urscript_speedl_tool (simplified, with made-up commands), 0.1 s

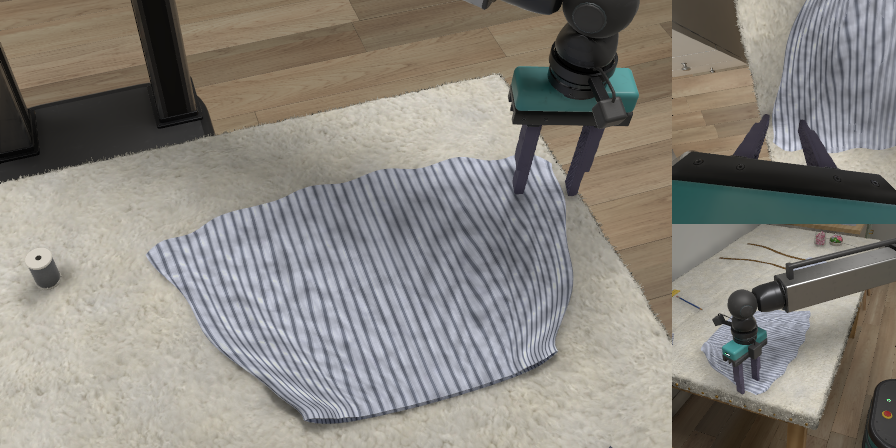R 246 787 708, -3 100 0, -100 -3 1, 54. Camera 800, -1 77 63, 100 2 0

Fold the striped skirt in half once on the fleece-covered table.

speedl(in_tool([-0.004, 0.017, 0.001, 0.03, 0.00, 0.00]), a=5)
rq_move(171)
